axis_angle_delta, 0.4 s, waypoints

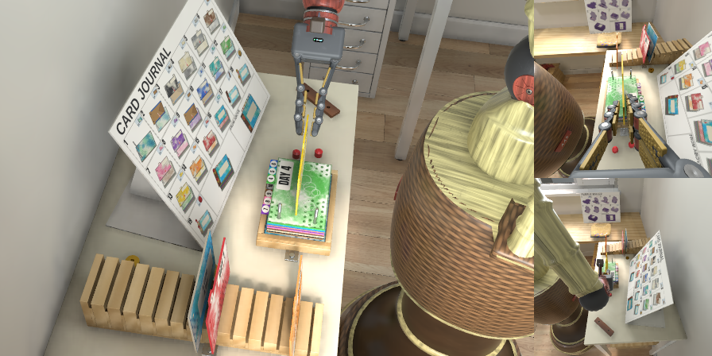R 382 84 940, -24 73 -64, 95 30 -1, 13. Camera 99 953 1876, 24 -59 -77, -90 -43 5

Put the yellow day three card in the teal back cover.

position: 0.1 -0.6 -1.6; rotation: 0.95 0.30 -0.01 30.9
